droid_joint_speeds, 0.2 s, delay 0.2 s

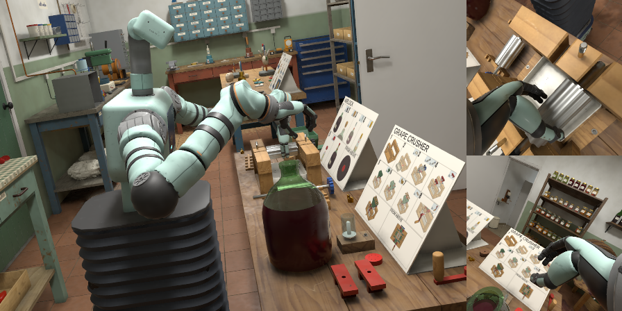R joints 15 78 16 133 91 -68 67, 446 -270 1123, 31 40 -86, 92 8 37, 26, tips 13 20 105, 20 59 105, 5 58 106. L joints 35 59 -16 90 105 -125 -29, 474 440 882, 4 61 -79, -1 79 61, 62, tips 13 -2 105, 20 -77 106, 6 -77 105. Torso joints 244. Base. Camera 274 -1403 1409, 0 96 -27, 99 -4 -15

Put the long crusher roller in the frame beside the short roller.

[0.01, 0.00, -0.01, 0.00, 0.00, 0.00, 0.00, 0.68, 0.000, 0.000, 0.000, 0.000, 0.000, 0.000, 0.000, 0.000, 0.000, 0.33, -0.04, -0.33, 0.23, 0.35, -0.01, 0.58, 0.10, 0.000, 0.005, 0.000, 0.000, -0.010, 0.000, 0.000, -0.010, 0.000, 0.000, 0.000, 0.000, 0.00]
